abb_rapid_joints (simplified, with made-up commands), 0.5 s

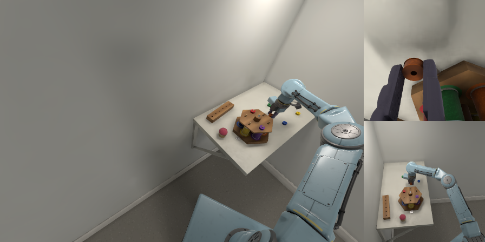R joints 24 73 63 56 148 -94 108, 741 -23 54, 1 1 -100, -82 -57 -1, 23. Torso joints 521. Base. Camera 10 218 655, 59 28 -76, 43 -90 0
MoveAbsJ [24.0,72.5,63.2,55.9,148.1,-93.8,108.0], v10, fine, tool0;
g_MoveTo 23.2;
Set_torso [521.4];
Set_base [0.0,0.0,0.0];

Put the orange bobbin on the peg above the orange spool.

MoveAbsJ [34.8,59.5,69.7,80.7,152.1,-91.8,112.3], v300, fine, tool0;
g_MoveTo 0.0;
